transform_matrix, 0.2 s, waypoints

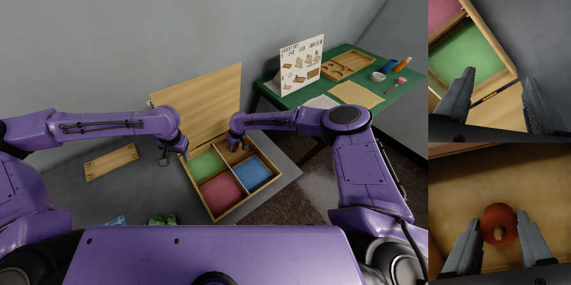R 522 -107 35, 0 0 -100, -52 85 0, 40. L 381 140 202, 0 0 -100, 23 97 0, 56. Base. Head 0 57. Camera 120 0 709, 54 0 -84, 0 -100 0
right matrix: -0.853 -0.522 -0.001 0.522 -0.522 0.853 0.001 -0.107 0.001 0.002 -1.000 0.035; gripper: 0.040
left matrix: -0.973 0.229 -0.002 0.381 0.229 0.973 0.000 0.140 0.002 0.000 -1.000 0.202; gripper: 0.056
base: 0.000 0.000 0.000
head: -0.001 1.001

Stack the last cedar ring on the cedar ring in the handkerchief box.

right matrix: -0.853 -0.523 -0.002 0.522 -0.523 0.853 0.009 -0.107 -0.003 0.008 -1.000 0.037; gripper: 0.053
left matrix: -0.974 0.228 -0.001 0.381 0.229 0.974 -0.002 0.140 0.001 -0.002 -1.000 0.201; gripper: 0.055
head: -0.002 0.985
